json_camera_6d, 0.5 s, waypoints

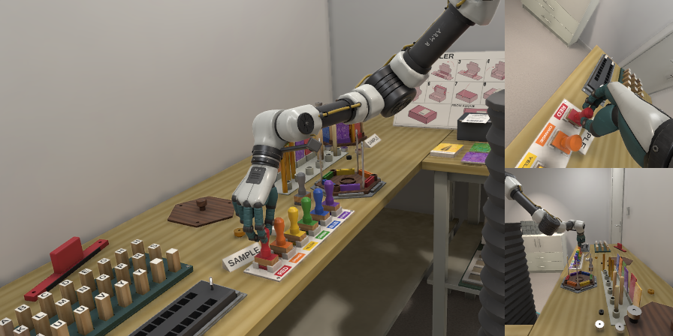R 24 134 1056, 10 94 32, -51 33 -80, 15, tips 15 32 124, 24 62 125, 6 62 125, -10 40 61, -21 40 55. Base. Camera 546, -10 -94 -32
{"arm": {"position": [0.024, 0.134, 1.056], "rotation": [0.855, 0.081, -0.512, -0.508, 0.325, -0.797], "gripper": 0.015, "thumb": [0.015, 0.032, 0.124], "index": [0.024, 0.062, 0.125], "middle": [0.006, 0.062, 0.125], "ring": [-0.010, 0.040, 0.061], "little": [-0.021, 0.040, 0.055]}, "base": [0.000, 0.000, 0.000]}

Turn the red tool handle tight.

{"arm": {"position": [0.025, 0.138, 1.058], "rotation": [0.247, 0.290, -0.925, -0.964, 0.173, -0.203], "gripper": 0.000, "thumb": [0.018, 0.055, 0.115], "index": [0.022, 0.050, 0.121], "middle": [0.006, 0.050, 0.120], "ring": [-0.010, 0.040, 0.057], "little": [-0.021, 0.040, 0.053]}, "base": [0.000, 0.000, 0.000]}
